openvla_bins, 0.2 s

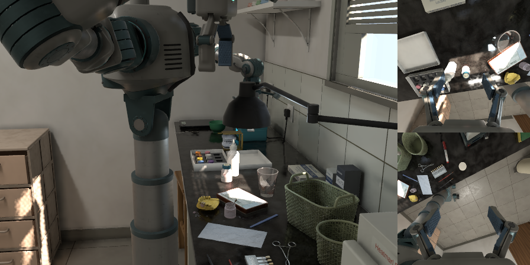R 31 -108 683, 1 97 24, -33 23 -91, 96. L 196 -21 1517, 2 97 25, -15 25 -96, 78. Base. Camera 573, -1 -97 -25

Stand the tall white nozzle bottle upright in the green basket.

128 128 128 128 128 128 255 105 126 157 127 111 123 207 128 128 128
